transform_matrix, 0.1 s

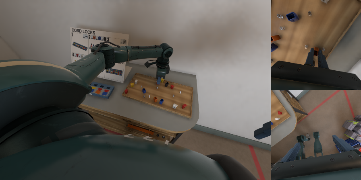R 343 -176 1032, 0 0 -100, 0 -100 0, 110. L 570 254 810, 0 0 -100, 86 51 0, 14. Base. Head 40 48. Camera 90 50 1281, 52 43 -74, 64 -77 0
right matrix: 1.000 0.000 0.000 0.343 0.000 -1.000 0.000 -0.176 0.000 0.000 -1.000 1.032; gripper: 0.110
left matrix: -0.509 0.861 0.002 0.570 0.861 0.509 0.000 0.254 -0.001 0.002 -1.000 0.810; gripper: 0.014
base: 0.000 0.000 0.000
head: 0.690 0.837

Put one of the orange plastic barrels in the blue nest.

left matrix: -0.510 0.860 0.002 0.570 0.860 0.510 -0.001 0.254 -0.002 0.001 -1.000 0.828; gripper: 0.000
